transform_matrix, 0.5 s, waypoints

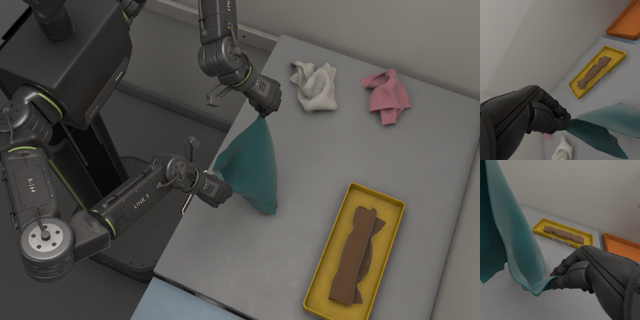R 472 -74 1042, -9 42 -90, 99 -8 -13, 0, tips 12 32 106, 21 41 105, 8 43 107, -9 36 47, -18 35 43. L 517 64 1212, -6 18 -98, -99 -10 5, 0, tips 12 -33 105, 21 -40 105, 4 -39 105, -9 -36 47, -18 -35 43. Base. Camera 737 -531 2172, -20 42 -88, 91 42 -1
right matrix: 0.124 0.988 -0.087 0.472 0.902 -0.076 0.424 -0.074 0.412 -0.131 -0.901 1.042; gripper: 0.000; thumb: 0.012 0.032 0.106; index: 0.021 0.041 0.105; middle: 0.008 0.043 0.107; ring: -0.009 0.036 0.047; little: -0.018 0.035 0.043
left matrix: 0.092 -0.994 -0.064 0.517 -0.978 -0.102 0.180 0.064 -0.185 0.046 -0.982 1.212; gripper: 0.000; thumb: 0.012 -0.033 0.105; index: 0.021 -0.040 0.105; middle: 0.004 -0.039 0.105; ring: -0.009 -0.036 0.047; little: -0.018 -0.035 0.043
base: 0.000 0.000 0.000

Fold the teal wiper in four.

right matrix: -0.034 0.991 -0.131 0.471 0.998 0.041 0.049 -0.096 0.054 -0.129 -0.990 1.102; thumb: 0.013 0.049 0.101; index: 0.019 0.035 0.102; middle: 0.005 0.034 0.102; ring: -0.009 0.036 0.046
left matrix: -0.076 -0.994 -0.083 0.496 -0.978 0.058 0.201 0.110 -0.195 0.097 -0.976 1.192; thumb: 0.013 -0.045 0.101; index: 0.019 -0.034 0.103; middle: 0.004 -0.033 0.103
